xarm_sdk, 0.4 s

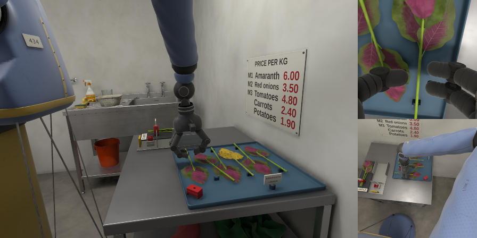R 677 -52 43, 6 7 -100, -99 -9 -6, 24, tips 0 -24 158, 15 22 160, -15 23 160. Base. Camera 614 -782 368, 3 97 -23, 100 -4 -6
arm.set_servo_cartesian([676.6, -52.5, 43.2, -176.4, 3.8, -84.5])
arm.set_gripper_position(133)
arm.move_thumb(0.0, -24.0, 158.5)
arm.move_index(15.2, 22.2, 160.0)
arm.move_middle(-15.2, 22.7, 159.9)
base.move(0.0, 0.0, 0.0)

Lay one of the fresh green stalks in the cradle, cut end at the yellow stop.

arm.set_servo_cartesian([676.5, -53.3, 41.5, -176.4, 4.0, -84.4])
arm.set_gripper_position(89)
arm.move_thumb(0.0, -19.5, 158.5)
arm.move_index(15.2, 17.7, 160.0)
arm.move_middle(-15.2, 18.2, 159.9)
